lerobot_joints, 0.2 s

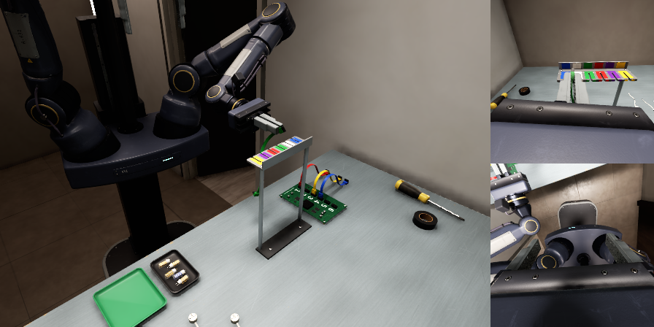R joints -58 25 -1 61 -11 110 55, 305 47 497, 0 0 -100, 0 -100 0, 110. L joints 52 43 58 142 5 -84 119, 496 252 270, 98 18 -4, 18 -98 -10, 5. Torso joints 532. Camera 1068 -177 617, -73 43 -53, 52 86 -1
{"right_j1.pos": -58.1, "right_j2.pos": 24.9, "right_j3.pos": -0.9, "right_j4.pos": 61.3, "right_j5.pos": -11.1, "right_j6.pos": 110.5, "right_j7.pos": 54.9, "right_grip.pos": 100, "left_j1.pos": 52.1, "left_j2.pos": 42.5, "left_j3.pos": 57.7, "left_j4.pos": 141.6, "left_j5.pos": 5.5, "left_j6.pos": -83.6, "left_j7.pos": 118.6, "left_grip.pos": 4, "t1.pos": 531.7}

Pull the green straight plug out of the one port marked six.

{"right_j1.pos": -58.1, "right_j2.pos": 24.9, "right_j3.pos": -0.8, "right_j4.pos": 61.3, "right_j5.pos": -11.0, "right_j6.pos": 110.5, "right_j7.pos": 54.9, "right_grip.pos": 100, "left_j1.pos": 50.4, "left_j2.pos": 46.9, "left_j3.pos": 57.1, "left_j4.pos": 140.5, "left_j5.pos": 2.7, "left_j6.pos": -87.0, "left_j7.pos": 121.0, "left_grip.pos": 0, "t1.pos": 531.8}
